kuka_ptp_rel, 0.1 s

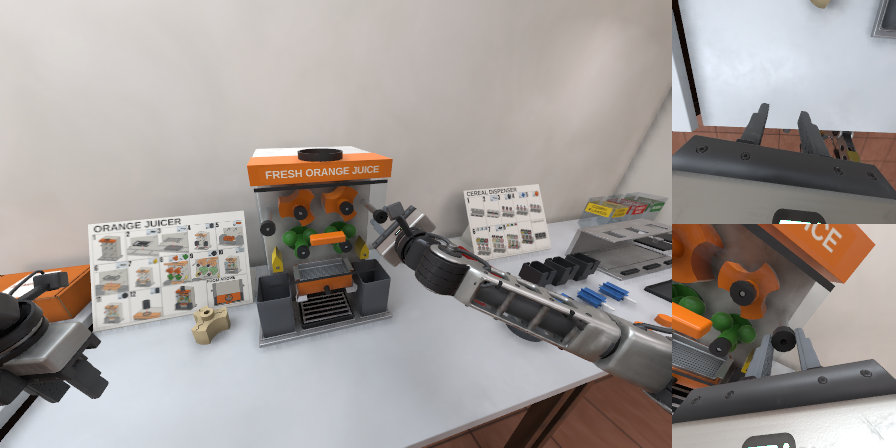R joints 57 47 -60 114 -8 -51 -152, 602 -160 329, 99 16 -1, 12 -69 71, 31. L joints 122 85 -120 127 87 -83 -138, 353 340 192, 15 0 -99, 0 -100 0, 42. Torso joints 391. Base. Camera 132 -9 537, 90 -8 -42, -9 -100 0

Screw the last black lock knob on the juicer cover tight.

R: PTP_REL {A1 -2.74, A2 -1.47, A3 3.69, A4 0.04, A5 0.71, A6 0.35, A7 7.64}
R: GRIP(0.0)
